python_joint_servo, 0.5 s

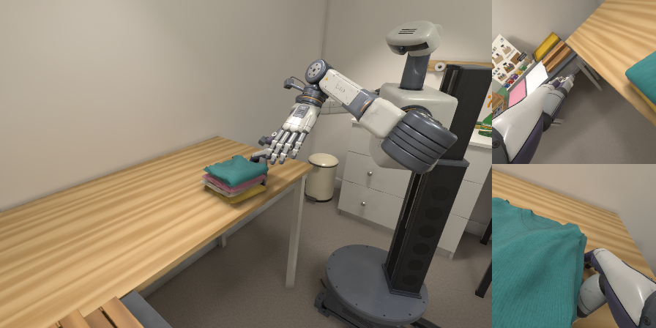R joints 85 -7 -98 77 -131 94 -45, 576 131 801, 20 22 -96, 73 -68 0, 96, tips 15 -11 122, 21 95 127, 4 106 125, -13 107 121, -28 103 103. L joints 122 70 -95 125 83 -115 104, 424 348 1011, -6 -8 -99, -54 -84 10, 30, tips 56 -104 74, 26 -144 97, 4 -153 102, -18 -145 97, -40 -123 85. Torso joints 559. Base. Camera 399 1095 1315, 20 -88 -42, -98 -22 1
right.servo_j([1.487, -0.122, -1.705, 1.350, -2.292, 1.645, -0.791])
right.gripper.move(0.096)
right.move_thumb(0.015, -0.011, 0.122)
right.move_index(0.021, 0.095, 0.127)
right.move_middle(0.004, 0.106, 0.125)
right.move_ring(-0.013, 0.107, 0.121)
right.move_little(-0.028, 0.103, 0.103)
left.servo_j([2.137, 1.214, -1.665, 2.181, 1.450, -2.005, 1.822])
left.gripper.move(0.030)
left.move_thumb(0.056, -0.104, 0.074)
left.move_index(0.026, -0.144, 0.097)
left.move_middle(0.004, -0.153, 0.102)
left.move_ring(-0.018, -0.145, 0.097)
left.move_little(-0.040, -0.123, 0.085)
torso.move(0.559)
base.move(0.000, 0.000, 0.000)

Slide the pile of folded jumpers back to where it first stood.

right.servo_j([1.463, -0.258, -1.685, 1.082, -2.310, 1.579, -0.893])
right.move_thumb(0.016, -0.008, 0.123)
right.move_index(0.022, 0.099, 0.126)
right.move_middle(0.004, 0.107, 0.125)
right.move_little(-0.028, 0.104, 0.103)
left.servo_j([2.133, 1.216, -1.668, 2.184, 1.446, -2.001, 1.823])
left.move_ring(-0.018, -0.144, 0.097)
torso.move(0.561)
